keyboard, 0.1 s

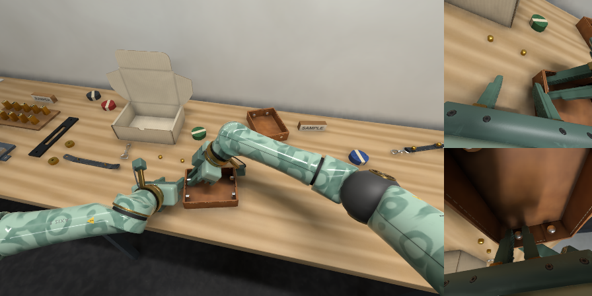R -90 524 346, -57 82 -2, 5 1 -100, 16. L -150 526 339, 17 62 76, 99 -13 -11, 54. Base. Head 0 48. Camera 1330, 0 74 67, 100 0 0

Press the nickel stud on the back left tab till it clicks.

R> d2
